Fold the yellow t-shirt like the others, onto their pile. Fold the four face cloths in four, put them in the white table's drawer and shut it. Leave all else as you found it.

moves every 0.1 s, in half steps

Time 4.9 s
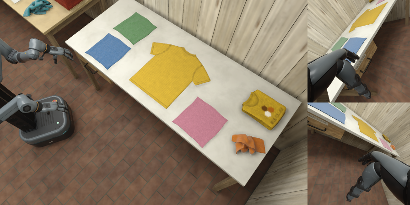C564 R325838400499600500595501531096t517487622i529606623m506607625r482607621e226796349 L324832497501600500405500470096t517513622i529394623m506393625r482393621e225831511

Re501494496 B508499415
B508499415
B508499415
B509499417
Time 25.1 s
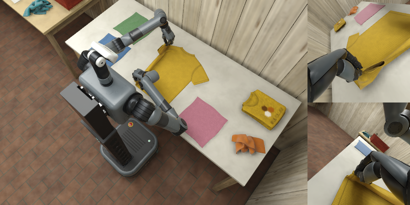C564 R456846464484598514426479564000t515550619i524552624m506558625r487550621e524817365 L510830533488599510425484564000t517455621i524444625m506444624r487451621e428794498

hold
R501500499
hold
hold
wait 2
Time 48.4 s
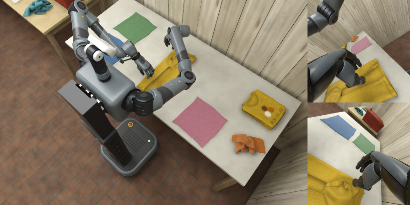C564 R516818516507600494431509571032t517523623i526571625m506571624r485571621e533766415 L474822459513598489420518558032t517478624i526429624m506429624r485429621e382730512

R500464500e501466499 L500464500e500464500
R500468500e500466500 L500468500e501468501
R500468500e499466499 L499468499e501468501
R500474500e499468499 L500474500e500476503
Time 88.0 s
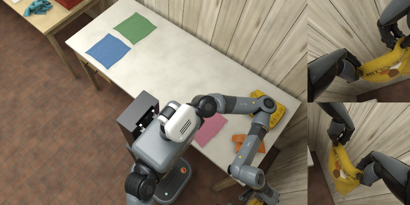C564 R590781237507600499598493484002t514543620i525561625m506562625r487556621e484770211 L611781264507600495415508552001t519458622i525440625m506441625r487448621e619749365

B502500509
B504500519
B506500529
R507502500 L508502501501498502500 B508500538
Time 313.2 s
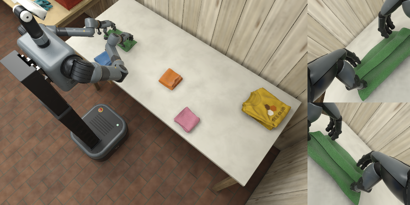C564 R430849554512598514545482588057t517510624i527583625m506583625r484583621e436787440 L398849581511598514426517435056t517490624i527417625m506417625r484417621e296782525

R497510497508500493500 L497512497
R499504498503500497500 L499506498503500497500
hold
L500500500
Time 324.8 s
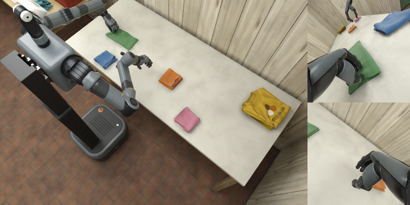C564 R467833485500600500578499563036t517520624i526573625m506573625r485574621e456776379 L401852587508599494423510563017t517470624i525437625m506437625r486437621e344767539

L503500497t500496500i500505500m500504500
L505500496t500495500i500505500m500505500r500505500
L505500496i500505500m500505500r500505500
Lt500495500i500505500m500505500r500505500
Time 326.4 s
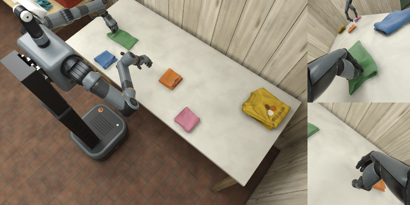C564 R467833485500600500578499563036t517520624i526573625m506573625r485574621e456776379 L402852586508599494423510563000t515455623i524451624m506451625r487452621e345767539

hold
hold
L498496501t507469483i499517492m500509494r500497500
L497492503t504491495i500501498m500494499r499492500
L494488505t502518500i502483501m500478500r498476501
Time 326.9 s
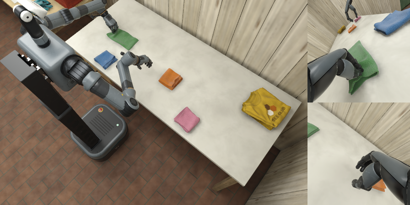C564 R467833485500600500578499563036t517520624i526573625m506573625r485574621e456776379 L402852586508600494423510563000t515455623i524449625m506449625r487450621e343768539

L492484507t502525501i502475500m500476500r498474500
L491480508t501527502m500483500
L488480508i501486499m500489499r499490499
Lt500508500
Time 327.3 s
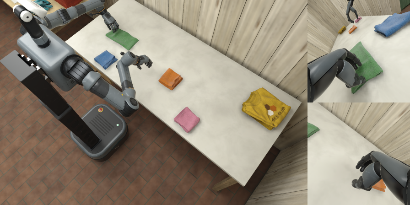C564 R467833485500600500578499563036t517520624i526573625m506573625r485574621e456776379 L400848588508600494423510563038t517480624i526425625m506427625r485424621e337768540

Li500498500
hold
hold
L500498500
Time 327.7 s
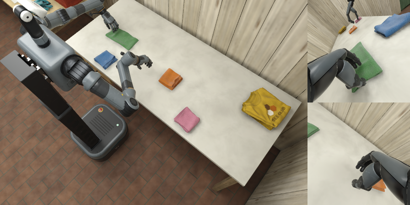C564 R467833485500600500578499563036t517520624i526573625m506573625r485574621e456776379 L400848588508599494423510563043t517483624i526423625m506423624r485423621e337768540

hold
R500498500e503508500 L498498501e489512502
R500498500e506514500 Le477524504
R500498500e507520499 Le473532505
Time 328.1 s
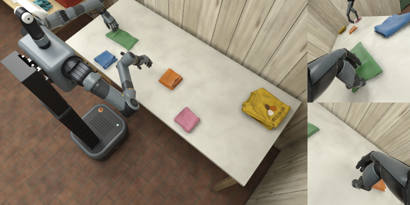C564 R467833485500600500578500563036t517520624i526573625m506573625r485574621e456777379 L400847588508600494423510563043t517483624i526423625m506423624r485423621e334771540

Re510522499 L500498500e473532505
Re510524499 Le473534505
Re510526499 Le474536507
Re510528499 Le477536507
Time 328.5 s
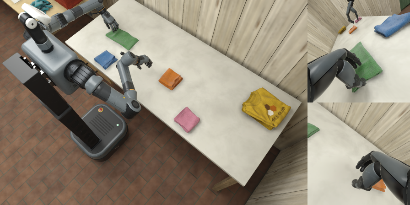C564 R467833485500600500578499563036t517520624i526573625m506573625r485574621e458782379 L400847588508600494423510563043t517483624i526423625m506423624r485423621e328778541

Re510528502 Le481534506
Re510526502 L500500500e484530506
Re508522503 Le488524505
R498500501e507518502 L500500500e493520504
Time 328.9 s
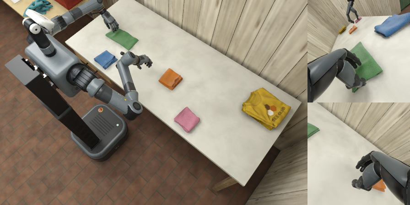C564 R467833485501600500578499563036t517520624i526573625m506573625r485574621e460788379 L400847588508599494423510563043t517483624i526423625m506423624r485423621e324785543

Re504512502 Le494514502
L500502500
hold
hold
hold
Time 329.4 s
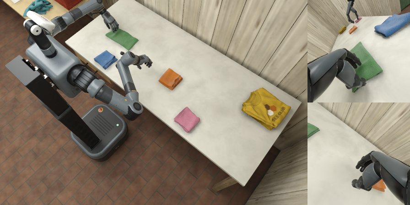C564 R467833485501600500578499563036t517520624i526573625m506573625r485574621e460789379 L400847588508599494423510563043t517483624i526423625m506423624r485423621e324787543

L502510499
L503522497
L503528497498500501500
L502524499
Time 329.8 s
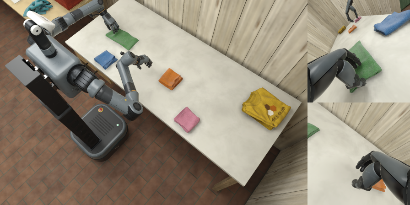C564 R467833485501600500578499563036t517520624i526573625m506573625r485574621e460789379 L400851588508599494423510563043t517483624i526423625m506423624r485423621e326787542

L502514499
hold
R499500498
hold
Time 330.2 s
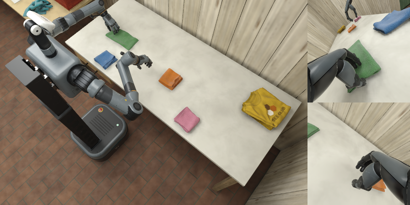C564 R467833485501600500578499563036t517520624i526573625m506573625r485574621e460789379 L401853588508599493423510563043t517483624i526423625m506423624r485423621e327788542

hold
L500504500
L500506500
L500506500
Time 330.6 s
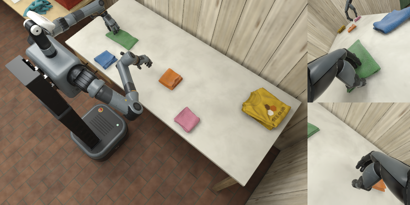C564 R467833485501600500578499563036t517520624i526573625m506573625r485574621e460789379 L401854588508599493423510563043t517483624i526423625m506423624r485423621e327788542

L500506500
L500506500
L499506498
hold
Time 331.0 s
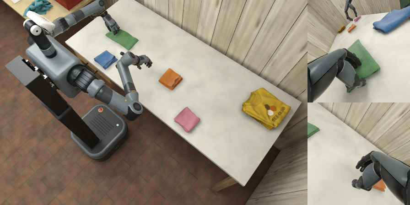C564 R467833485501600500578499563036t517520624i526573625m506573625r485574621e460789379 L401854587508599494423510563043t517483624i526423625m506423624r485423621e328788542

L500508500501498502500m500500501
L500508500503498503500
hold
hold
L499506498t500497500i500502500m500502500r500503500
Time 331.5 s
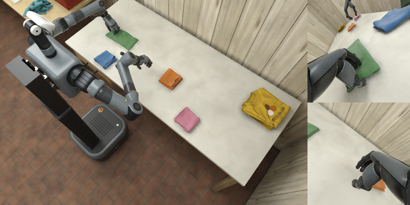C564 R467833485501600500578499563036t517520624i526573625m506573625r485574621e460789379 L401854587507600495422508562043t517484624i526423625m506423625r485423621e327788542

L500508497t500492499i500504499r501507500
L502508499t501484497i499509498m500505499
L503508497t502472493i499516497m500508498r500505500
L502506499t503467488i498520495m500511497r500504500
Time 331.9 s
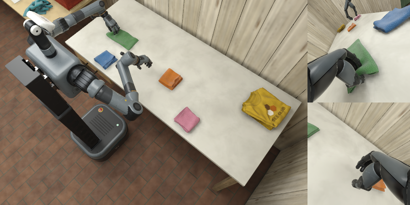C564 R467833485501600500578499563036t517520624i526573625m506573625r485574621e460789379 L402854587507600495422509562022t518469621i526431623m506428624r485429621e327788542

L500506497t503474489i499518495m500511497r500504500
L500508497t502484494i499514496m500509498r500505500
Lt502487495r500505500
L502508499t502484494i499515496m500509499r500505500
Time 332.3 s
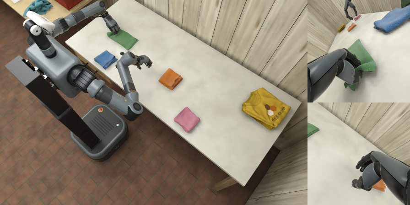C564 R467833485501600500578499563036t517520624i526573625m506573625r485574621e460789379 L402854586507600495422509562006t518458619i525436623m506434623r486435621e327789541

L503508497t502483493i499516495m500509498r500504500
L503508497t502481492i499517495m500510498r500504500
L503508497t502479490i498519493m500510497r500504500
L503508497t503478489m500510497
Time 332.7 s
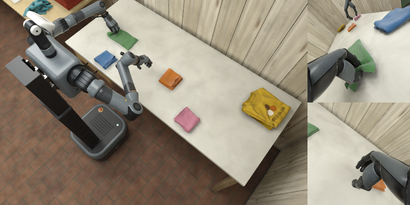C564 R467833485501600500578499563036t517520624i526573625m506573625r485574621e460789379 L403854586507600495422509562005t518459620i525438624m506437623r486439621e327789541

L503508497500500503500t503476489i498520493m500510497r500503500
L502508496t503476488i498520492m500510497
L503508495t503475488r500502500
Lt503474487i498521491m500511496r500503500
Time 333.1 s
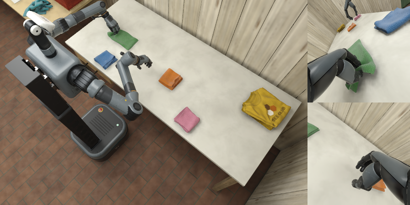C564 R467833485501600500578499563036t517520624i526573625m506573625r485574621e460789379 L403854585506600495422508562004t519459620i525438624m506439623r486442621e327789541

hold
Li498522491
L502508499
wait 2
Lm500511496
hold
Lr500501499
Lt503473486i498523491
L501500502
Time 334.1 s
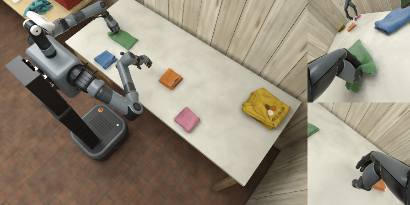C564 R467833485501600500578499563036t517520624i526573625m506573625r485574621e460789379 L404854585506600495422508562003t518459620i525438625m506440624r487444621e328789541

L503492497503500503500r500501500
L506484492507502508500t503472486m500511496r500502500
L509472489508502509500i498523490
L514462488508500509500m500511495
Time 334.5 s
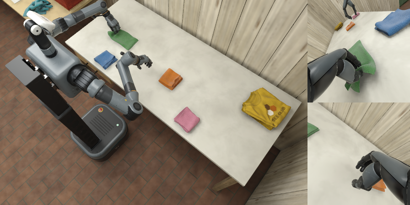C564 R467833485500600500578500563036t517520624i526573625m506573625r485574621e460789379 L405849584501600499422502563003t518459621i525438625m506440624r487445621e326788542

L517456486508500512500t503471485i498524490m500512495r500501500
L521454484508500512500
L525454481509500513500
L530456477510500512500i498524490r500501500
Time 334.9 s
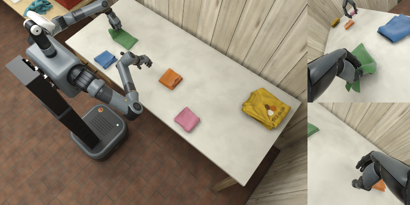C564 R467833485501600500578499563036t517520624i526573625m506573625r485574621e460789379 L410839580492600506423490563003t518459621i525439625m506441624r487446621e325786543

L536458471510500512500t504470484m500512495
L539464469509500513500i498524490r500501500
L542472466510500515500r500501500
L544480465512500514500i498524490
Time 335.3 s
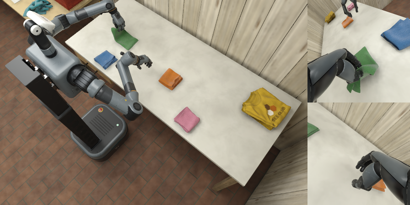C564 R467833485501600500578499563036t517520624i526573625m506573625r485574621e460789379 L418832574482597514424477561003t518460622i525439625m506442624r487447621e331783544

L544492465512500514500r500501500
L544502465512500514500t504468483
L542512466510500515500i498524490m500512495r500501500
L539518469510500515500
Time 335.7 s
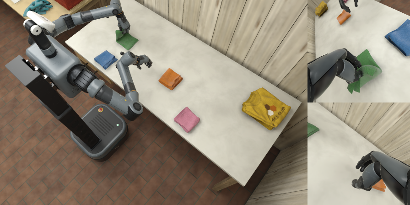C564 R467833485501600500578499563036t517520624i526573625m506573625r485574621e460789379 L427833567472594522427465559002t518460622i525440625m506442624r487448621e340782543

L536526471510500512500
L533532474510498512500i498524489r500501500
L526538478510498512500
L521538482509500511500t504466482
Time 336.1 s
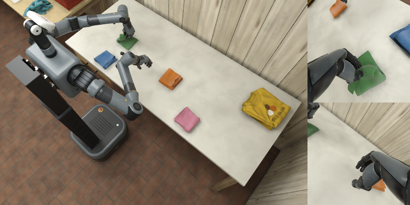C564 R467833485501600500578499563036t517520624i526573625m506573625r485574621e460789379 L433840561463589528430454555002t518461622i525441625m506443624r487448621e350782539

L517538486508500509500
L515536490508500509500
L511532491507500508500i498524489m500512495
L508528493505500506500
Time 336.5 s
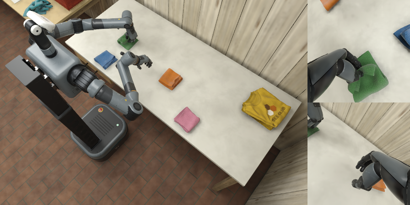C564 R467833485501600500578499563036t517520624i526573625m506573625r485574621e460789379 L436848559457585532434447552002t518461623i525441625m506443624r487448621e357783534

L503518497r500501500
L502506499
hold
hold
hold
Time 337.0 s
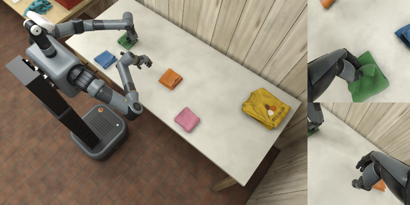C564 R467833485501600500578499563036t517520624i526573625m506573625r485574621e460789379 L436849559457584533434446552002t518461623i525441625m506443625r487449621e359783533

L502500499501500502500t504466482
L503500497500500500500t503474488i498519492m500508496r500498500
L505498496495500494500t500494498i500504498m500498499r499492500
L506498495490500485500t499503501i500501500m500498500
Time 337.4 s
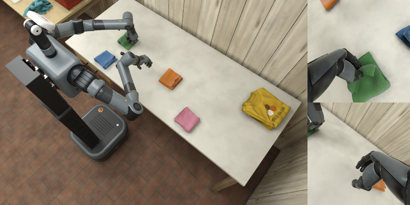C564 R467833485500600500578499563036t517520624i526573625m506573625r485574621e460789379 L437849558458585532433447553004t518462623i525440625m506442625r487447621e359783533

L509500492484500479500t499511501i501495499m500492500r499492499
L512502490481500475500t499506501i500500499m500498500r500496500
L518502487479500473500t499510500i501494499m500493500r499492500
L525502481479500473500t500512500i501490500m500491500r499490500
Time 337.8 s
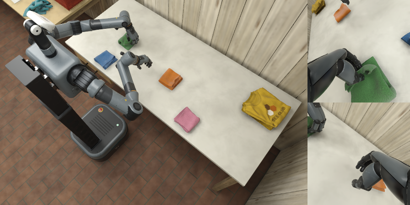C564 R467833485501600500578499563036t517520624i526573625m506573625r485574621e460789379 L441850555477595518425470559020t517472624i525435624m506435625r486437621e353787534

L530500477479500473500t500514500i501486500m500486500r499488500e489510499
L532500475479500473500t500509500m500490500r499489500
L530500477479500473500r499492500
L530498477481500475500
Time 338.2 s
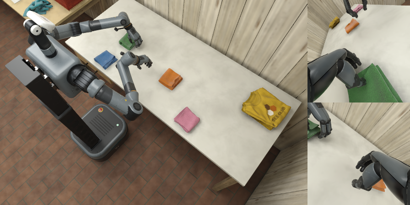C564 R467833485501600500578499563036t517520624i526573625m506573625r485574621e460789379 L448850549496600503421495562043t517483624i526423625m506423625r485424621e352789533

L527490476483496478500t500501499
L522484473486490481500
L513470470490480485500
L500458466492474491500t500499500
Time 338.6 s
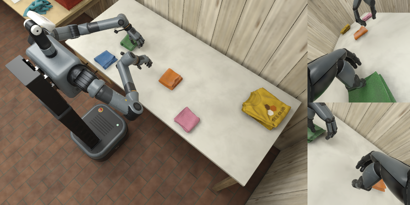C564 R467833485500600500578500563036t517520624i526573625m506573625r485574621e460789379 L453846544508600495417510555044t517484623i526423625m506423625r485423621e347794532

L486452459496470495500
L479458460500470500500
L485476473500480500500
L495492488
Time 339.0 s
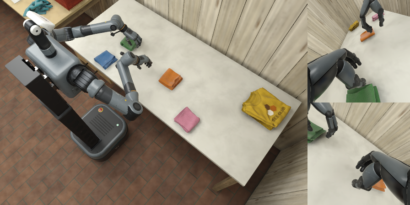C564 R467833485501600500578499563036t517520624i526573625m506573625r485574621e460789379 L449837536511599495408512537043t517483623i526423625m506423625r485423621e336799532

hold
hold
hold
hold
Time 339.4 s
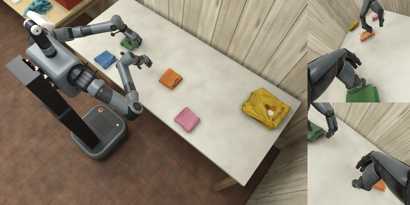C564 R467833485501600500578499563036t517520624i526573625m506573625r485574621e460789379 L450837536511599495408512537043t517483623i526423625m506423625r485423621e336799532

R512498487500506500500 L500500500
R526498475500512500500t500499500i500501500m500501500
R532498467500514500500
R537496463500516500500i500501500m500501500r500501500
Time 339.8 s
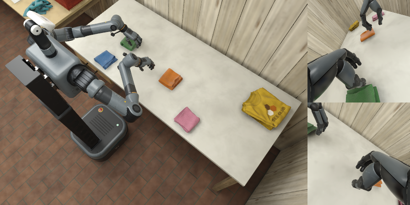C564 R472833480500600500583500556038t517520624i526574625m506574625r485574621e459787375 L450838536511599495408512538043t517483623i526423625m506423625r485423621e336799532

R540496457500518500500
R543498455500520500500t500499500i500501500m500501500
R543498452500522500500e497472469
R548498448500524500500t500499500i500501500m500501500r500501500e495472470
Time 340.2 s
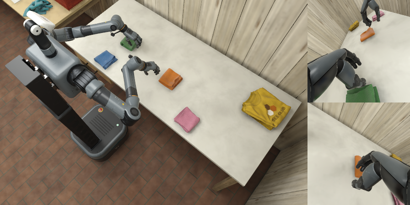C564 R480832471500600501589500545039t517519623i526574625m506575625r485575621e458783368 L450838536511599495408512538043t517483623i526423625m506423625r485423621e336799532

R549496444500526500500e491474468
R552498441500526500500t500499500i500501500m500501500r500501500
R553498438499526498500
R556498436497528500500t500498500i500501500m500501500r500501500
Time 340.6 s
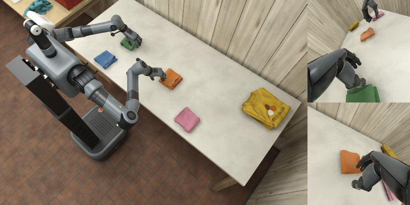C564 R493832457500600500597500524041t517518623i526575625m506576625r485576621e456777361 L450838536511599495408512538043t517483623i526423625m506423625r485423621e336799532

R556498433498530501500t500499500
R557500432500530500500t500499500i500501500m500501500r500501500e488476474
R559500430500530500500t500499500r500501500e487478476
R557500429500530500500e487484479
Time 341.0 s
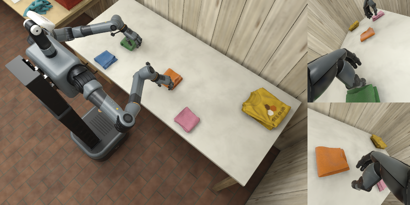C564 R506832443499600501600501502043t517517623i526576625m506577625r485577621e453773356 L450837536511599495408512538043t517483623i526423625m506423625r485423621e336799532

R558500426500530503500e487490482
R558502423501532504500e486494483
R555502423502532506500e487492485
R552504420501532507500
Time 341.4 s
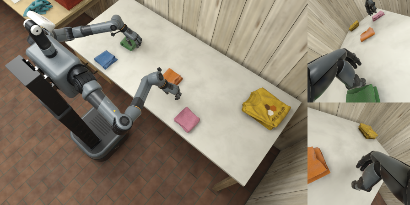C564 R516832428496600502598504482043t516517623i526576625m506577625r485577621e450771352 L450837536511599495408512538043t517483623i526423625m506423625r485423621e336799532

R552506420501530507500
R549506423502530506500
R549508425502530506500
R546508428502528506500e501500502
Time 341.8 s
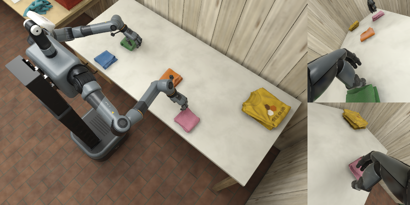C564 R528834410491599506590511458044t516517623i526576625m506577625r485577621e448772350 L450838536511599495408512538043t517483623i526423625m506423625r485423621e336799532

R546510431502528506500
R544510435500526506500
R542510442500524506500
R541512446501524504500
